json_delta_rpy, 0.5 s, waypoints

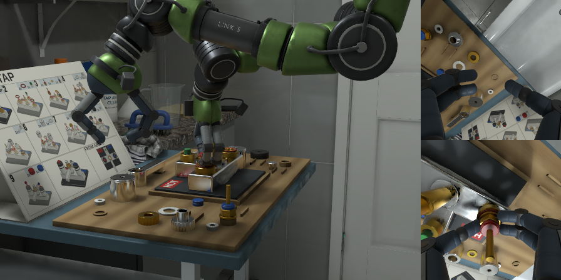R 474 72 80, -1 1 -100, -59 81 2, 21, tips 0 -20 128, 12 17 130, -12 18 131. L 549 304 164, 0 0 -100, 77 64 0, 38, tips 0 28 129, 12 -27 131, -12 -27 131. Base. Camera 52 1174 379, 34 -92 -21, -94 -35 0

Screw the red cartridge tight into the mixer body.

{"right": {"position": {"x": 1.7, "y": -0.6, "z": 1.4}, "rotation": {"roll": -0.9, "pitch": -0.8, "yaw": -40.1}, "grip": 0.03, "thumb": {"thumb_x": 0.0, "thumb_y": 12.0, "thumb_z": -6.7}, "index": {"index_x": 0.0, "index_y": -9.7, "index_z": -4.0}, "middle": {"middle_x": 0.0, "middle_y": -11.7, "middle_z": -5.8}}, "left": {"position": {"x": 0.5, "y": 0.4, "z": -0.4}, "rotation": {"roll": 0.2, "pitch": 0.0, "yaw": -0.4}, "thumb": {"thumb_x": 0.0, "thumb_y": 0.1, "thumb_z": -0.1}, "index": {"index_x": 0.0, "index_y": 0.1, "index_z": -0.1}, "middle": {"middle_x": 0.0, "middle_y": -0.7, "middle_z": -0.1}}, "base": {"forward": -0.2, "left": -0.3, "turn_left": 0.0}}
